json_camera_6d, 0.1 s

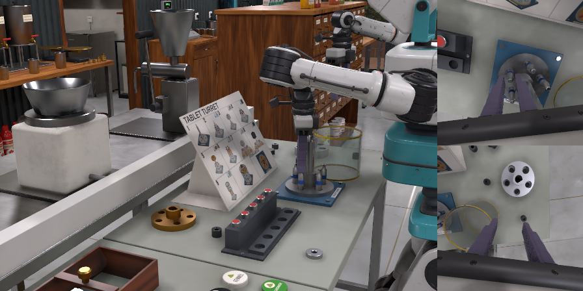R 422 -177 1837, 2 96 29, 66 -23 71, 54. L 247 65 1565, 2 96 29, 9 -29 95, 23. Base. Camera 614, -2 -96 -29
{"right": {"position": [0.422, -0.177, 1.837], "rotation": [-0.749, -0.180, 0.638, 0.663, -0.230, 0.713], "gripper": 0.054}, "left": {"position": [0.247, 0.065, 1.565], "rotation": [-0.996, -0.006, 0.088, 0.086, -0.291, 0.953], "gripper": 0.023}, "base": [0.000, 0.000, 0.000]}

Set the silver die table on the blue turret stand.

{"right": {"position": [0.408, -0.155, 1.863], "rotation": [-0.775, -0.172, 0.608, 0.632, -0.233, 0.739], "gripper": 0.054}, "left": {"position": [0.241, 0.046, 1.545], "rotation": [-0.996, -0.006, 0.088, 0.086, -0.292, 0.953], "gripper": 0.023}, "base": [0.000, 0.000, 0.000]}
